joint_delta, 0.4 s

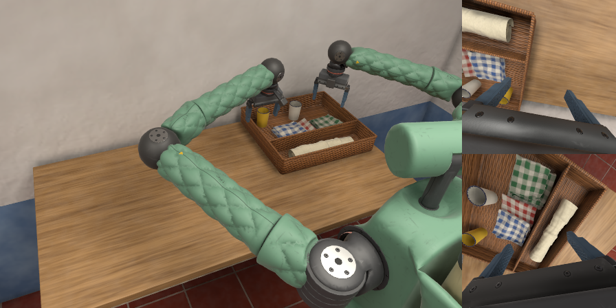R joints 101 59 -86 106 -81 100 104, 743 -347 223, 0 1 -100, -83 -55 -1, 108. L joints 100 25 -86 101 90 -92 69, 771 -38 221, 18 -2 -98, 12 99 0, 107. Torso joints 532. Base. Camera -225 696 1019, 67 -40 -63, -49 -87 4

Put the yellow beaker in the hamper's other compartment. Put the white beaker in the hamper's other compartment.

R499531508561512503531500 L500561504573509496512500 T502 B500500500
